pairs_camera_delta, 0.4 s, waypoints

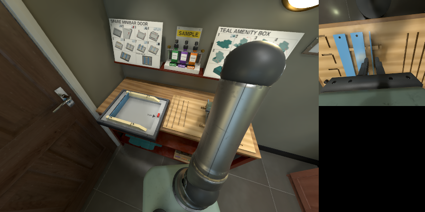R 342 78 713, 0 65 76, -95 -23 20, 19. Base. Camera 698, 0 -66 -75

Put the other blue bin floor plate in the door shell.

position x=+0 y=+29 z=+33 | base forward=+0 left=+0 turn_left=+0.0
